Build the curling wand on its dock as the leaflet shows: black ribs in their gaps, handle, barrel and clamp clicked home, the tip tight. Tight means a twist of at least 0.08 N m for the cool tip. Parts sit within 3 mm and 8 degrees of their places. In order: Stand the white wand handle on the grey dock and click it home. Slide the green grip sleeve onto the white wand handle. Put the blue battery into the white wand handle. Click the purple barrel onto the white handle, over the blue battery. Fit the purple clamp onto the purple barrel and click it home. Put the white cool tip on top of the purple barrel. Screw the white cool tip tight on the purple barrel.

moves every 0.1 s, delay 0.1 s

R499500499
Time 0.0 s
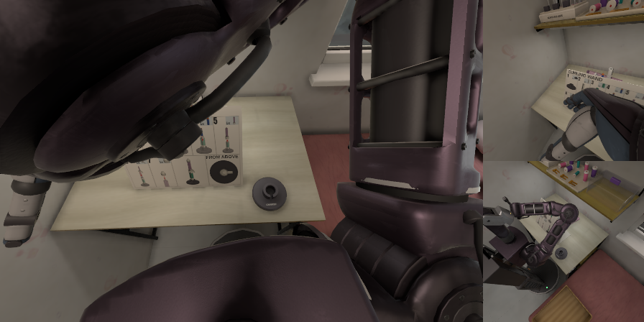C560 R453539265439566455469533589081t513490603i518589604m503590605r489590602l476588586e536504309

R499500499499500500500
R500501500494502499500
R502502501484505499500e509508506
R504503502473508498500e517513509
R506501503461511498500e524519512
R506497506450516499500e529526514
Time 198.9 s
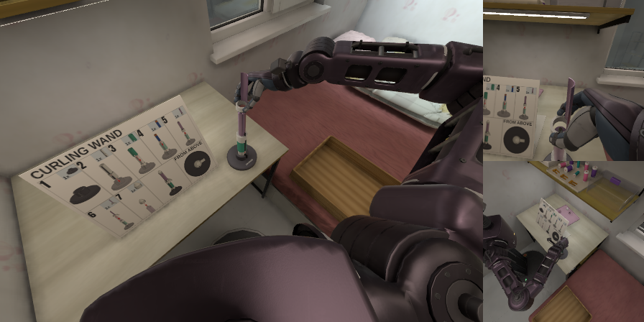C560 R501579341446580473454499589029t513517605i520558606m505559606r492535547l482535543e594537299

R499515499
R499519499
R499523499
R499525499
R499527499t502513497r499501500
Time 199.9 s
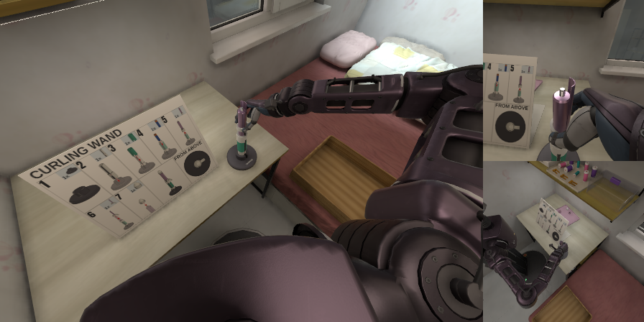C560 R501602341446580473454499589029t514517604i520558606m505559606r491536547l482535543e592546303

R499513499
R499508499
R499503499t500512497
hold
R499500499
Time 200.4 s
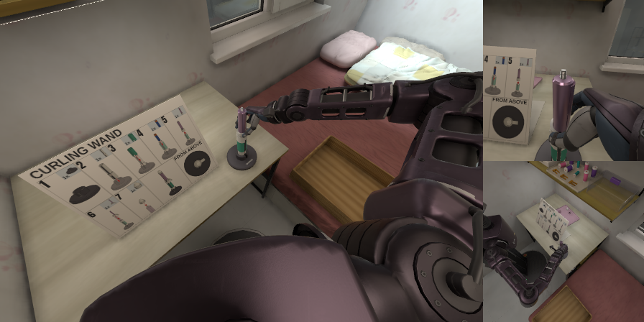C560 R501606341446580473454499589029t514517604i520558606m505559606r491536547l482535543e591548303

hold
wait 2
Rt500506499i500497499m500497499
Rt501500500i500499500m500499500
Rt500498500i500502500m500502500
Rt500496500i500505500m500504500
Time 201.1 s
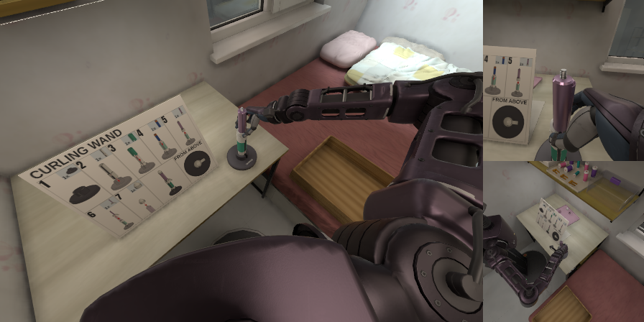C560 R501606341446580473454499589030t513516604i520558605m505559606r491536547l482535543e591548303

Rt500495500i500509500m500508500r500500501l500500501
Rm500506500r500499504l500498504
Rt500499501i500504500r500499503l500499503
Rt499501500r500498505l501498504
R499500499499499500500r500500503l500500502
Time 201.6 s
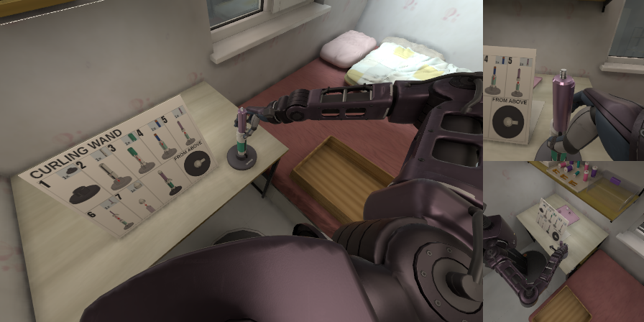C560 R501606341446580473454499589043t513511605i520566606m505567606r491535550l481534546e591548303

R499500499497498499500r500501503l500500502
R500498500496497498500r500500502l500500501
R500496501495496498500r500499502l501500501e495489504
R500495500495495498500r500499502e495492504
R499494500495495498500l501500501
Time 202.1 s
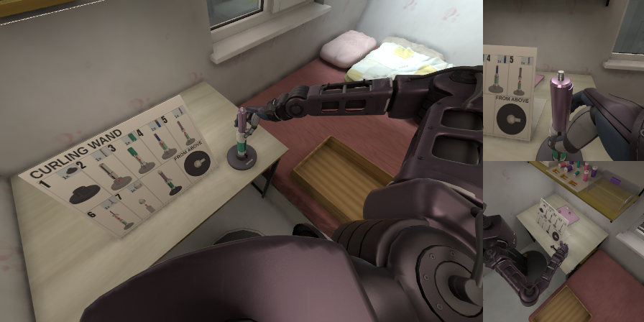C560 R501606341449579466450505587042t512512604i520566606m505567606r491534555l482534548e589545305

R499496499496497498500
hold
Rl500499501
hold
hold
Rt501507501i498491500
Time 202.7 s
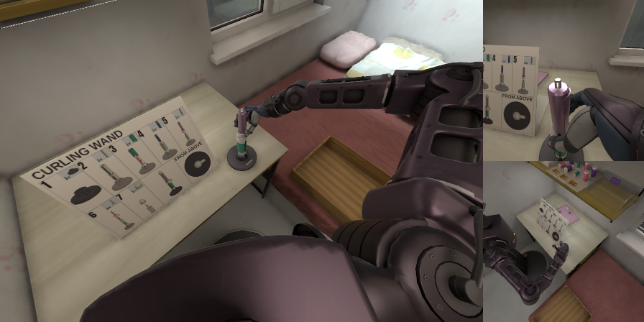C560 R501605341452578461448510585042t512512604i520566606m505567606r491534556l482533550e588546306

hold
Rt501506500
hold
hold
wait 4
R500500499501504501500
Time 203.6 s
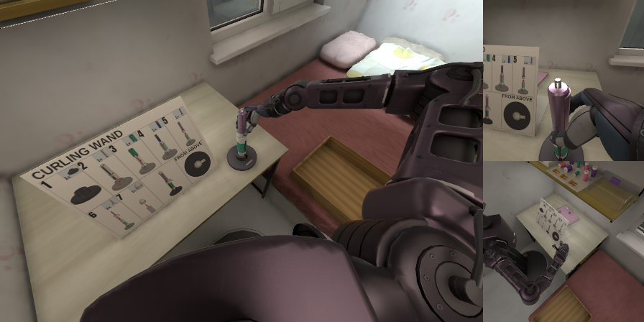C560 R501605341452578461448510585030t513519604i518557606m505567606r491534556l482533550e588546306

R500500498502508501500e504495496
R500500497503511501500e505497495
R500500497503511501500
R499501498
R499503499
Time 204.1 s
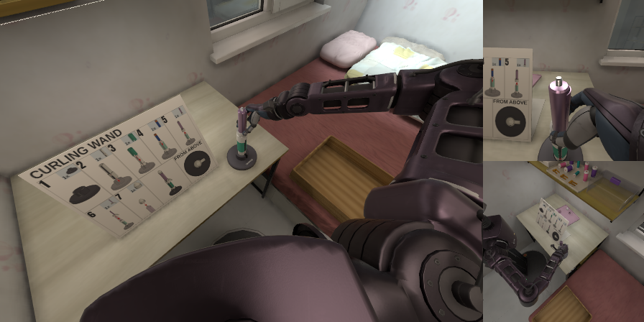C560 R501604341446579470458506591030t513519604i518557606m505567606r491534556l482533550e590544304

R499505500500501500500
R499506499i499501499
R499508499t500501500
R500510499t499503501i498502500
R500510500t499504500i497502501
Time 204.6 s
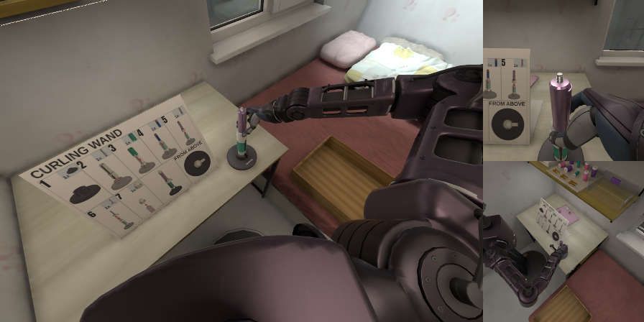C560 R501605341445578472461505592031t514518605i518558605m505567606r491534556l482533550e590545304

R499508500t499506500i497498501
R499504500t499507498i499494500
R499503499t499509498i501491500
hold
Rt498502499
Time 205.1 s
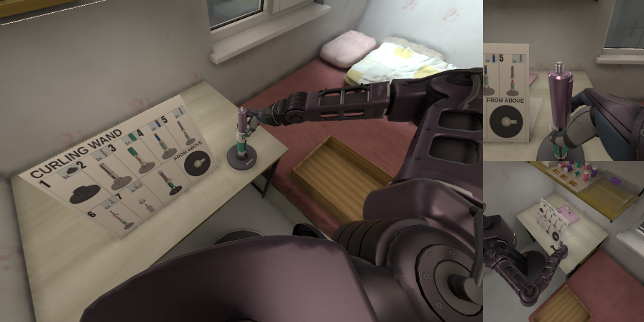C560 R501608341445579472461505592032t514519605i516561607m505567606r491534556l482533550e590547304

hold
Rt497503499
Rt497506499
Rt497509498
Rt498511498
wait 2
Rt499501500i500496500
Rt500499500i500499500
Rt500497500i500502500m500502500
Rt500496500i499504499m500505500
R499501499t499494500i499510498
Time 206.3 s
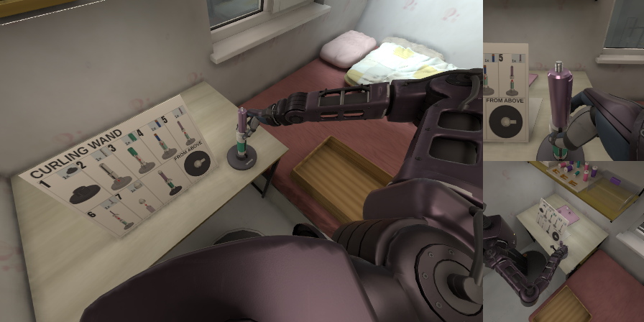C560 R501608341445579472461505592036t514516605i517561607m505568606r491534556l482533550e590547304

Ri501510498m500500499
Rt499498500i503505499m500496500
Ri503499500m500496500
R499499499
R499498499501500500500i501497500
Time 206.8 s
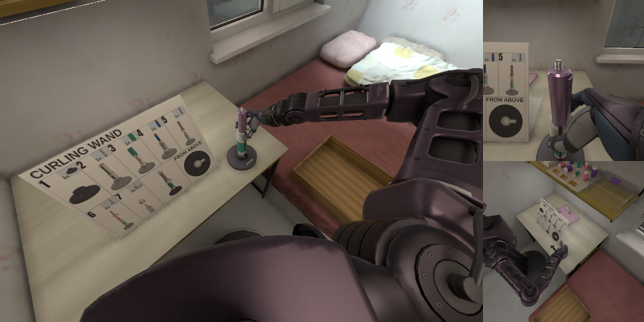C560 R501609341445579472461506592045t513512605i519570605m505567605r491534556l482533550e590547304

R499496499503501501500
R499494498506501502500
R500493498508502503500
R500493498509503504500
R500494498508503504500
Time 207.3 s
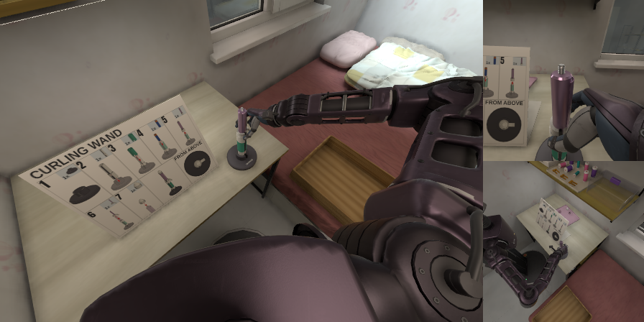C560 R501607341442579479463497593043t512512605i520567605m505567606r491534556l482533550e593552301

R499495498506502503500
R499497499504501502500
R499498499
hold
hold
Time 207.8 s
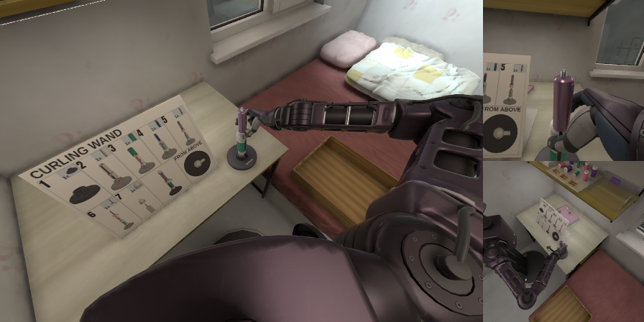C560 R501605341439578487465488593043t512512605i520567605m505567606r491534556l482533550e595555299

hold
R499501499502501501500t500505500i500495500m500495500
R499501499504502502500
Ri500495500m500494500
R500500499t500504500i500494500m500494500
R499500499501500500500t500505500i500494500m500494500
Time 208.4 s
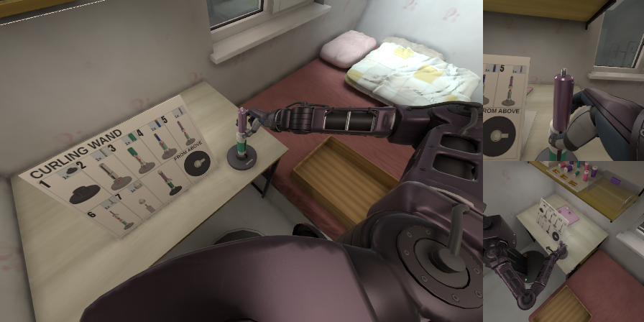C560 R501605341437577491467484593034t513516605i520562605m505562606r491534556l482533550e596558298

Rt500500499i500494500m500499500
Rt500499500i500494500
Ri500494500m500500499
Rt500502500i500499500m500498499
Rt501512498i499496498m500494498r500500499l500500499
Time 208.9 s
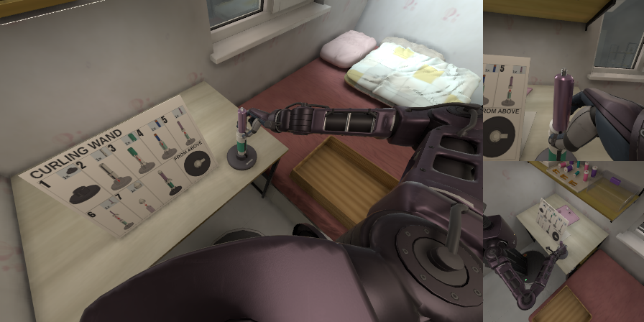C560 R501605341437577491467484593030t513515605i520555606m505560606r491534556l482533550e596558297

Rt501521495i498492497m500490497r500500497l501500498
Rt502525493i498488496m500487496
Rl501501498
R500500499i499488496m499486495r500500498l501500498
R500501499r500500498
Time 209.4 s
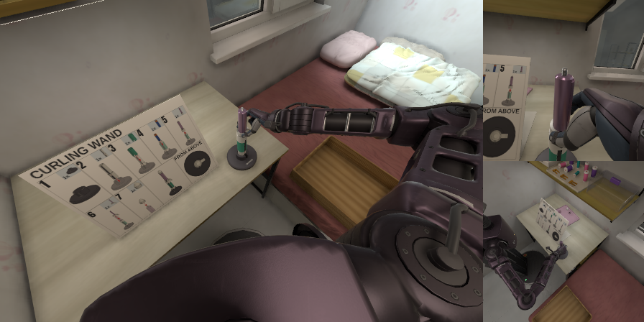C560 R501605341437577491467484593026t514518604i520554605m505559605r491534553l482533548e596558297

R500503499r500500498l500500498
R500505499
R500507499t499523493r500500498l500500498
R500508499
R499510499
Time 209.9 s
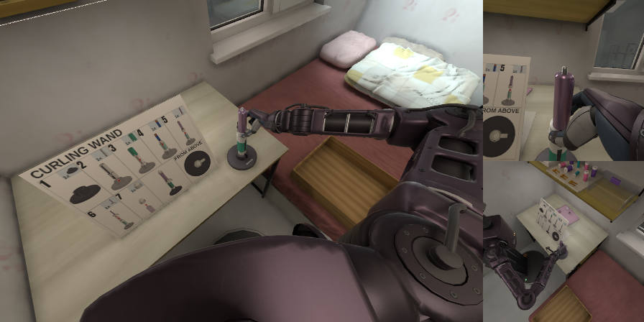C560 R501606341437577492467483593025t515519604i521553605m505559605r492534550l482533545e596559298

R499512500m500487496r500501498l500501499
R500512500t500523493
R500513500
hold
hold
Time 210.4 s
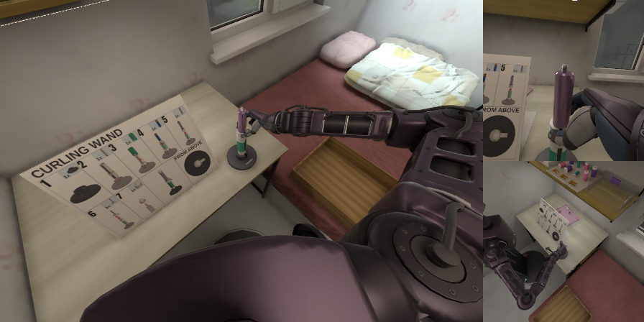C560 R501607342436577492467482593024t517520604i522554605m505559605r492534548l482534544e596560298

hold
R499512500
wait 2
R499513500498498498500
R499513500498495498500
R498514501498493498500
R498514501498493499500
